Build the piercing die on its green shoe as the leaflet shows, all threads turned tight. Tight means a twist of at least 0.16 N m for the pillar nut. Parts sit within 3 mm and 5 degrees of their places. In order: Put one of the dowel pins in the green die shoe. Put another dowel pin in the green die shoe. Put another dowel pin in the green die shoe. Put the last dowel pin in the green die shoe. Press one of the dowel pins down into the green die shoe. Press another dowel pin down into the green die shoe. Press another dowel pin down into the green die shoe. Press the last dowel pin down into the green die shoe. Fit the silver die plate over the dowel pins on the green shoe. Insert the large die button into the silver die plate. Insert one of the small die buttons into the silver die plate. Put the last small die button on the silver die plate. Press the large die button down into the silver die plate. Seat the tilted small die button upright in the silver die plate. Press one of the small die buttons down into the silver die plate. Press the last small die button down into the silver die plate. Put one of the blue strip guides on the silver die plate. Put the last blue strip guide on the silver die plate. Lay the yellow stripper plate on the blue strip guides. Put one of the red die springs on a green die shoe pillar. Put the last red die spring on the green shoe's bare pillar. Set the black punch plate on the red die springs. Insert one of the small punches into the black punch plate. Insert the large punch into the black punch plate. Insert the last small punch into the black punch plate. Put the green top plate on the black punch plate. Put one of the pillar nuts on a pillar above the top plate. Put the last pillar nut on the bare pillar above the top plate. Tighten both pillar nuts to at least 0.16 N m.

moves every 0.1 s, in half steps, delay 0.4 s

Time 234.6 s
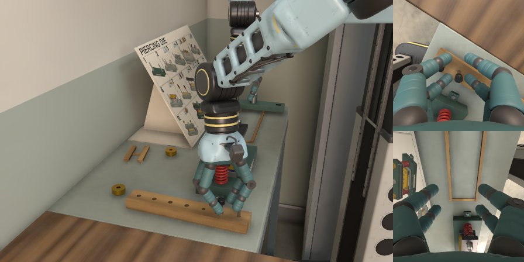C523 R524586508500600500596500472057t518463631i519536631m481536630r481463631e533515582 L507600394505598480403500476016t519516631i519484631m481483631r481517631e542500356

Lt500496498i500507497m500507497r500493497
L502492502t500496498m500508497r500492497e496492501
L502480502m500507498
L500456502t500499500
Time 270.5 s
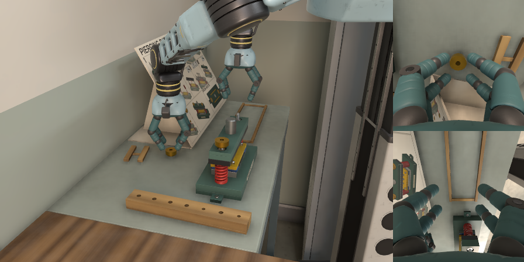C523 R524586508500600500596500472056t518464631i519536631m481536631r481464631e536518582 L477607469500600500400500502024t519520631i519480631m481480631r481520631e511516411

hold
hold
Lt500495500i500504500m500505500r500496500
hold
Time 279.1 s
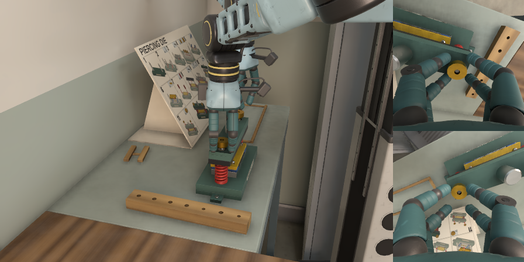C523 R520578466500600501445501417021t518481631i519519631m481519631r481481631e508500538 L508584425500600500498500400022t519519631i519481631m481481631r481519631e537502360

R502500502
hold
hold
hold
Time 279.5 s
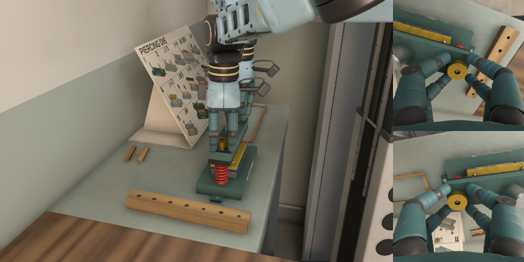C523 R520584466500600500460500408021t518481631i519519631m481519631r481481631e508502536 L508584425500600500498500400022t519519631i519481631m481481631r481519631e537502360

L501498504
R503500504 L501498506
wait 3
Rt500501500i500499500m500498500r500501500 Lt500499500i500501500m500501500r500499500
R502498502t500505500i500495500m500495500r500505500 Lt500495500i500505500m500505500r500495500
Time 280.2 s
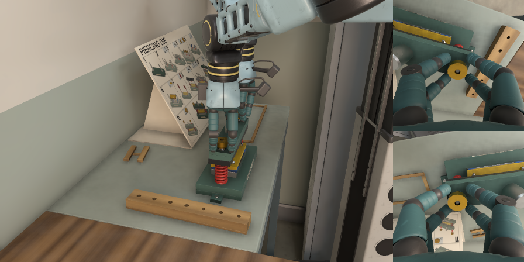C523 R520584466500600500459500409021t518481631i519519631m481519631r481481631e508502536 L507584425500600500498500400022t519519631i519481631m481481631r481519631e537502360

Rm500495500
Rt500505500i500495500m500495500r500505500 Lt500495500i500505500m500505500r500495500
Rt500505500i500495500m500495500r500505500 Lt500495500i500505500m500505500r500495500
Rt500501500i500499500m500498500r500501500 Lt500496500i500504500m500505500r500496500
Rt500502499i500496498m500494498r500505498 Lt500497499i500504499m500504499r500496499
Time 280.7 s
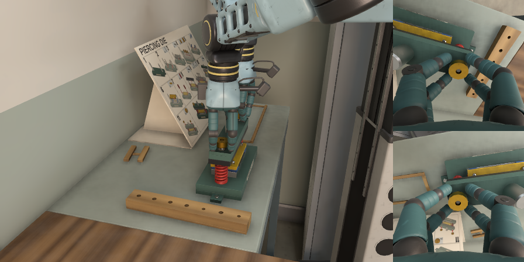C523 R520584466500600500459500409016t518484631i519516631m481516631r481484631e508502536 L507584425500600500498500400017t519516631i519484631m481483631r481516631e537502360

Rt500504497i500492496m500490495r500510495 Lt500495498i500507497m500507497r500493497
Rt500502499i500496498m500494497r500505498 Lt500494497i500509496m500509496r500491496
Ri500498499m500495498r500504498 L502498502500502500500t500493497i500509496m500509496
Rt500502499i500497499m500496498r500504498 L502498502500506500500i500508497m500507497
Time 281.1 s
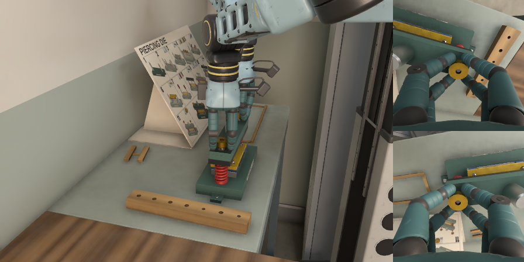C523 R520584466500600500459500409008t518488631i519512631m481513632r481487631e508502536 L507584425500600500498500400007t519512631i519489631m481488631r481511631e537502360

R504498501500502500500t500503499i500496499m500494498r500506498 L502498502500538502500i500508497m500506498r500493497
R504498501500506500500t500504499i500495498m500493497r500507497 L502498502500582502500
R504498501500538500500t500504498i500494497m500491496r500509496 L502496502500622502500e491488505
R504498501500584500500t500506498i500491496m500489495r500511495 L502498502500644500500
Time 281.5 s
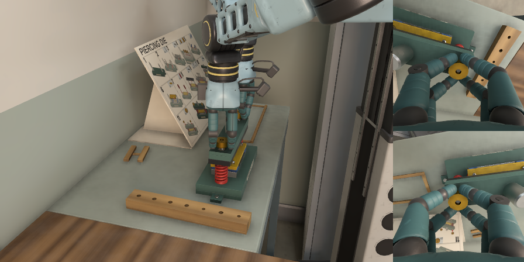C523 R519584466500600500459500409002t519490630i519508629m481509630r481490630e508502537 L507584425501600500498500400000t519508629i519492630m481493629r481508630e537502360

R504498501500624500500 L502498502500652500500t499496499i500509496m500507497r500491496
R504498501500646500500 L502498502500652500500t499495498i500511495m500509496r500490495e489484506
R504498501500654500500i500492497r500509496 L502496502498652500500r500489495
R504498501500658500500m500490496 L502496502498652502500
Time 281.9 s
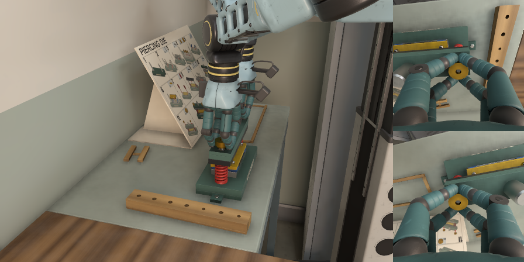C523 R519584466500600500450500413000t519493629i519507628m481507629r481492629e508503537 L507584425500600500453500412000t519507629i519492630m481493629r481507629e537502360

R504498499500658502500 L502496502500654502500
R504498499500658502500t499504499r500510496 L502496502500654500500r500490496e490484504
R504498499500656502500 L502496502500654500500
R504498499498656500500 L502496502500652500500
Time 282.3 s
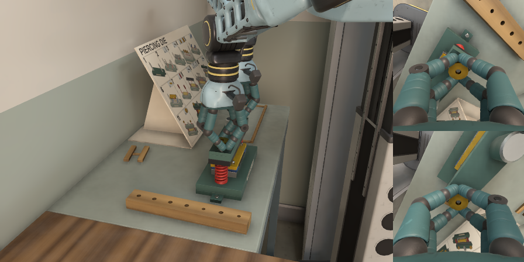C523 R519584466501600500403501476000t519494629i519505628m481506629r481494629e509507538 L507584425500600500402500479000t519506629i519492630m481494629r481507629e535499361

R504498499500656500500 L502496502500652500500t500497499i500509496m500507497r500492496e489480506
R504498501500658500500t500502499i500494498m500492497r500506498 L502496502500652500500
R504498501500658500500t500501500i500497499m500495498r500503499 L502496502500654500500i500508497m500506497r500493497
R504498501500658502500t500500501i500498500m500497499r500502500 L502498502500654500500t499498499i500507497m500505498r500494497
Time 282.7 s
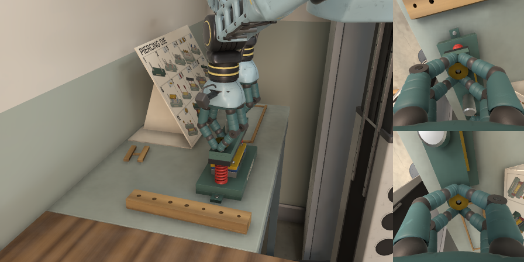C523 R520584466500600500414500551000t519495629i519505629m481506629r481495629e511512540 L507584425500600500415500553000t519506629i519492630m481494629r481507630e534497361

R504498501500656500500t499499500i500499500m500498499r500501499 L502496502500654502500t499499499i500506497m500504498r500495497e489480508
R504498501500656500500t499499500i500499500r500500499 L502496502500652502500t499500500i500504498m500502499r500496498e496492503
R504500499500656500500t499499500i500499500m500499500r500500499 L502496502500652500500r500497498
R504500499500658500500i500501500r500499500 L502496502500652500500t500497499i500508497m500506497r500493497
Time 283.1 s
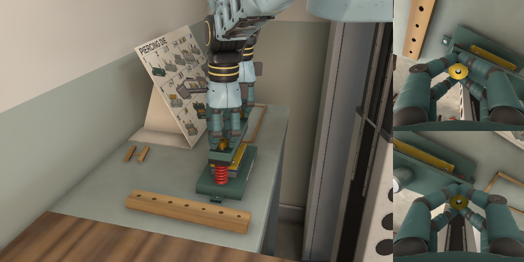C523 R520584466500600500497500600000t519494629i519506629m481507630r481494630e514519542 L508584425500600500496500600000t519506629i519492630m481494629r481507630e532494362

R504500499500658500500t500499500m500499500 L502496502500652500500t500496498i500509496m500507496r500491496
R504500499500658500500t500499501m500499500 L502496502500652500500e500500500
R504500499500656500500i500501501m500501500e541550493 L502496502500654500500i500508496m500506497r500492496
R502500500500656500500t499501500i500499500m500498499r500502500e536542494 L502496502500654500500
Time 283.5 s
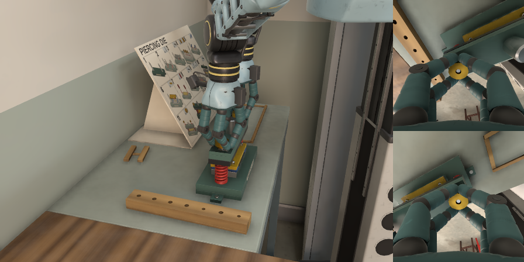C523 R520584466500600500575500566000t519493630i519506630m481507630r481493630e518526543 L508584425500600500574500567000t519507630i519492630m481493629r481507630e531492363

R502500502500658500500i500499500e527534494 L502496502500654500500i500509496m500507497r500491496
R502500502500658500500t499501500m500499500r500501500 L502496502500652500500t499496498i500510495m500508496r500490495
R502500502500626500500i500501500 L502496502500622500500
R502500502500578500500 L502496502498576500500
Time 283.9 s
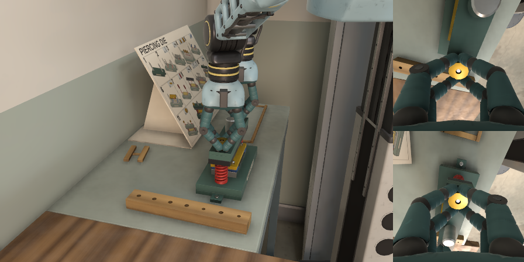C523 R520584466500600500598500483000t519491631i519507630m481508630r481492630e523533542 L507585425500600500599500486000t519506629i519492630m481494629r481507630e531492363

Rm500500499
Lt500497499i500508496m500506497r500492496
Rt500500499 L502496502t500498499i500506497m500504498r500494497
hold
